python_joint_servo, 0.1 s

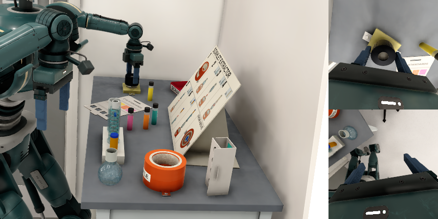R joints 123 83 -87 138 -60 110 -120, 249 -302 1109, -1 -1 -100, 0 -100 1, 110. L joints 99 118 -106 104 84 -83 24, 211 595 905, 1 -1 -100, 60 -80 1, 67. Torso joints 400. Base. Camera 639 -1169 1539, -14 91 -39, 98 19 10
right.servo_j([2.144, 1.451, -1.527, 2.409, -1.045, 1.922, -2.088])
right.gripper.move(0.110)
left.servo_j([1.726, 2.059, -1.847, 1.822, 1.473, -1.451, 0.418])
left.gripper.move(0.067)
torso.move(0.400)
base.move(0.000, 0.000, 0.000)

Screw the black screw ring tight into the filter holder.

right.servo_j([2.143, 1.448, -1.515, 2.404, -1.036, 1.929, -2.086])
left.servo_j([1.721, 2.059, -1.833, 1.824, 1.478, -1.465, 0.889])
torso.move(0.396)
